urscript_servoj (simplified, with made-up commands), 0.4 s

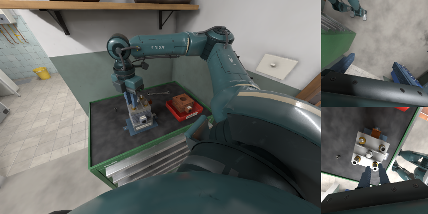R joints 113 54 -103 112 -75 90 134, 415 -226 175, 0 0 -100, -97 -22 0, 22. L joints 1 116 14 106 119 -96 21, 351 415 275, 0 0 -100, 0 100 0, 110. Torso joints 487. Base. Head -46 42. Camera 88 -60 462, 52 -53 -67, -72 -70 0
right: servoj([1.9793, 0.9357, -1.8019, 1.9567, -1.3098, 1.5741, 2.3379])
right: rq_move(204)
left: servoj([0.0161, 2.0250, 0.2457, 1.8557, 2.0821, -1.6725, 0.3649])
left: rq_move(0)
set_torso([0.487])
set_base([0.000, 0.000, 0.0000])
set_head([-0.7997, 0.7303])

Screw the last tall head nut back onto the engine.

right: servoj([1.9273, 0.8252, -1.7415, 1.7247, -1.3172, 1.6252, 1.7359])
set_base([0.000, 0.000, -0.0001])
set_head([-0.7982, 0.7300])
